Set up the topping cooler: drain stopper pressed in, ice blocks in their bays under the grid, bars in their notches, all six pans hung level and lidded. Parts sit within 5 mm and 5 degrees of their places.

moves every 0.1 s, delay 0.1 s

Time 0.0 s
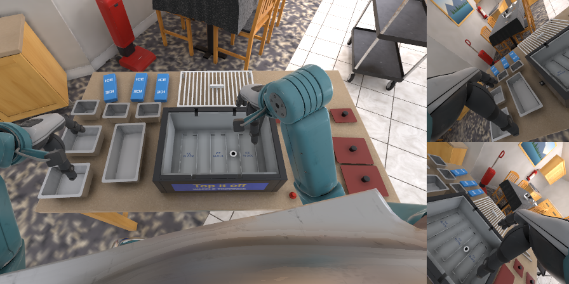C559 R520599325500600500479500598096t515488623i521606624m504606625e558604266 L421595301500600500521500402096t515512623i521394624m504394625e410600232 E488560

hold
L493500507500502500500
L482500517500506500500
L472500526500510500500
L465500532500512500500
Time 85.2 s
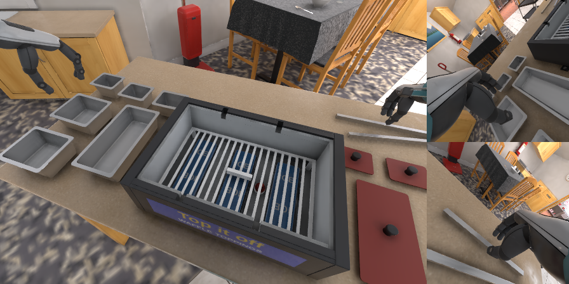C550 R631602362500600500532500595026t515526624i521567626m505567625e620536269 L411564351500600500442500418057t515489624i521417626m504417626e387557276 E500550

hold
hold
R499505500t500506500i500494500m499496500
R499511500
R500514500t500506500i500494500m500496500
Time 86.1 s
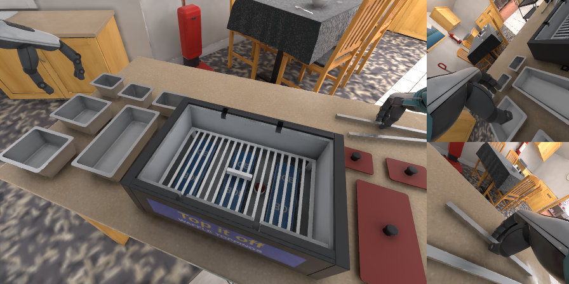C550 R631609362500600500532500595010t515534625i521558626m504560625e619538270 L411564351500600500442500418057t515489624i521417626m504417626e387557276 E500550

Rm500495500
Rt501506498i500495498m500499499
Rt501515496i499491498m500499499
Rt502521493i499487496m500497498
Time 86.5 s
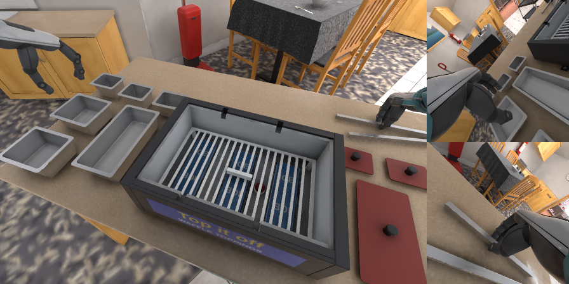C550 R631609362500600500532500595009t515533625i521557625m504557625e619538270 L411564351500600500442500418057t515489624i521417626m504417626e387557276 E500550

Rt502522492i499486495m501495497
R500498500m501494497
R500486500t502520493
R499470500
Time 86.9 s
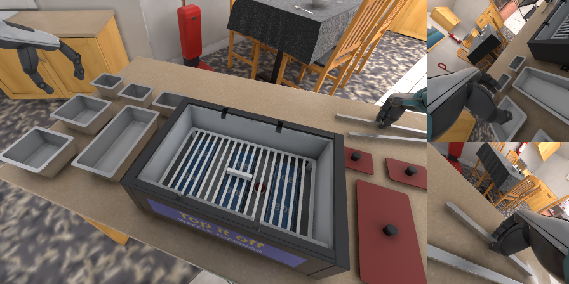C550 R631608362500600499532501595007t515536624i522557626m505558625e620537269 L411564351500600500442500418057t515489624i521417626m504417626e387557276 E500550

R496460499
R493457497
R487458495e505482492
R481461494500499500500e505483490
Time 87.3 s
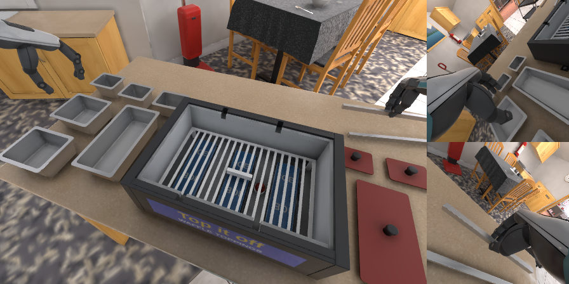C550 R629591361500600500532500595007t515536625i522556626m505558625e622531265 L411564351500600500442500418057t515489624i521417626m504417626e387557276 E500550

R474468492500497500500e505488490
R472476490500495500500e505491490
R472481491500489500500
R473487490500484500500
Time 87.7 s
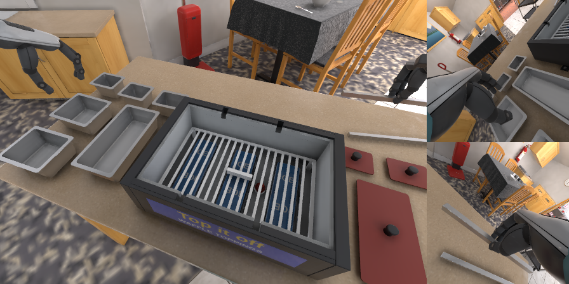C550 R618578358500600501526499596007t515536625i522556626m505558625e624527261 L411564351500600500442500418057t515489624i521417626m504417626e387557276 E500550

R467493489499482500500
R459493487499482501500
R453494484500482501500
R450494483500483500500
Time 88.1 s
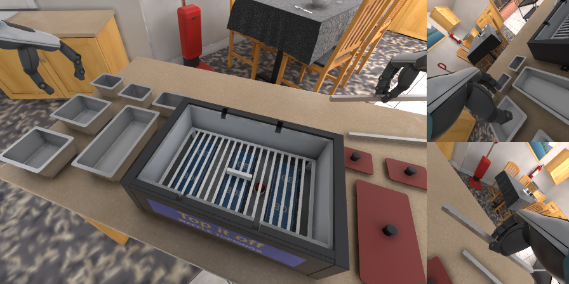C550 R602575352500600500500500600007t515536625i522556626m505558625e626527259 L411564351500600500442500418057t515489624i521417626m504417626e387557276 E500550

R448495483500483500500e499494501
R448496483500483501500
R448496482499483501500
R448496482499483500500
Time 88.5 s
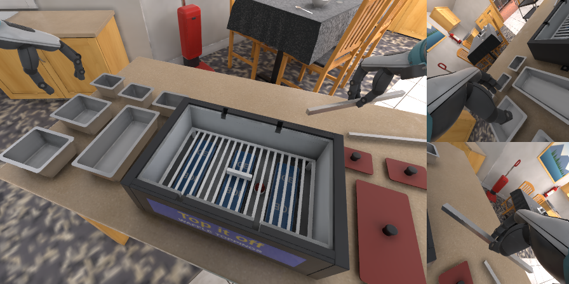C550 R580573345500600501475499597007t515536625i522556626m505558625e625525260 L411564351500600500442500418057t515489624i521417626m504417626e387557276 E500550

R448495483500483500500
R448495483500483501500
R448495483499483501500e488491517
R448496483499483500500
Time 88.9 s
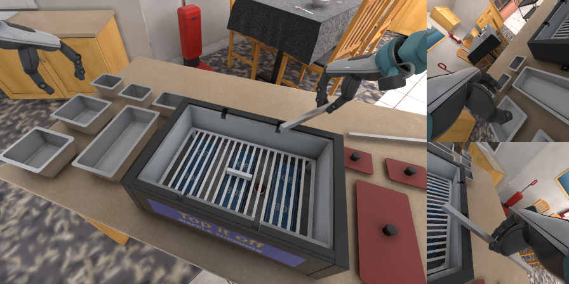C550 R558571337500600501452500587007t515536625i522556626m505558625e621523266 L411564351500600500442500418057t515489624i521417626m504417626e387557276 E500550

R449496482500483500500
R449496482500483501500
R448495483500483501500e479493523
R448495483500483500500e476491524
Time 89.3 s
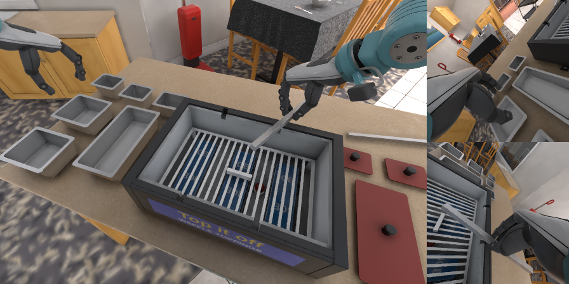C550 R535570330500600500431500572007t515536625i522556626m505558625e613521276 L411564351500600500442500418057t515489624i521417626m504417626e387558276 E500550

R448495482500483500500e473491524
R449495483500483500500
R449495483500483501500
R450497483500484501500
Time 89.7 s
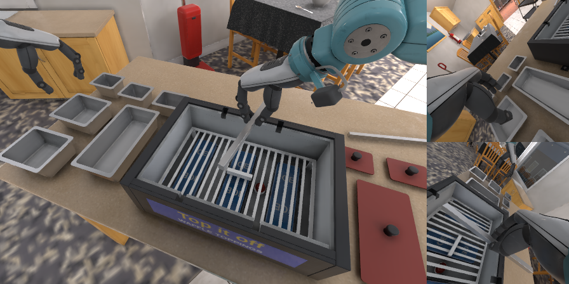C550 R513567322501600500415500553007t515536625i522556626m505558625e600517286 L411563351500600500442500418057t515489624i521417626m504417626e387557276 E500550

R459502486500486500500
R470508490500489500500e477502513
R482517494500494501500e486505508
R491522496
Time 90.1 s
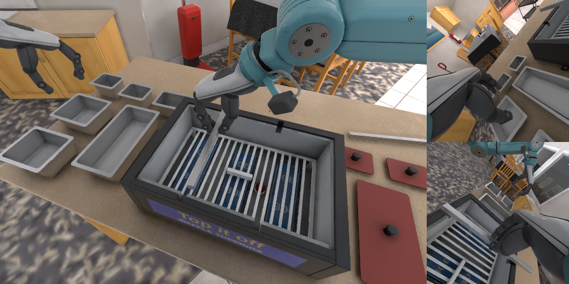C550 R497569317500600500407500536007t515536625i522556626m505558625e590518292 L411564351500600500442500418057t515489624i521417626m504417626e387557276 E500550

R497516498
Rt504520493i498485494
R500500501500500500500
hold
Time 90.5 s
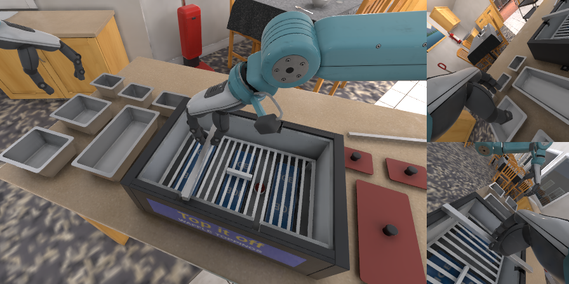C550 R496575316500600500406500535007t515536625i521557626m505558625e589520293 L411564351500600500442500418057t515489624i521417626m504417626e387557276 E500550

R500500500
hold
hold
R501504500499500500500
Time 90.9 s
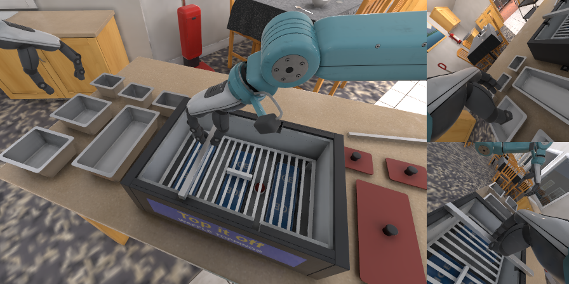C550 R496575316500600500406500535007t515535625i520557626m505558625e589520293 L411564351500600500442500418057t515489624i521417626m504417626e387557276 E500550

R502508500498500501500
R502509500498500501500
R501506500
R498503501
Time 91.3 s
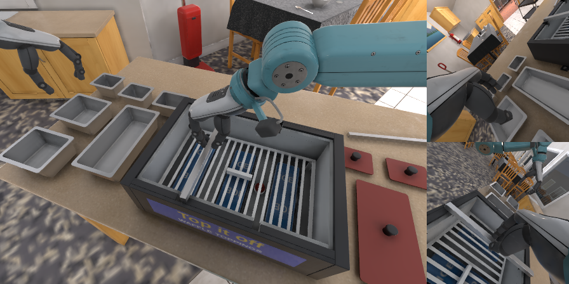C550 R496578316499600498406500535007t515535625i520557626m505558625e590523293 L411564351500600500442500418057t515489624i521417626m504417626e387557276 E500550

R496502502
R495502502
R496503502
R496503501t502520493i500485494
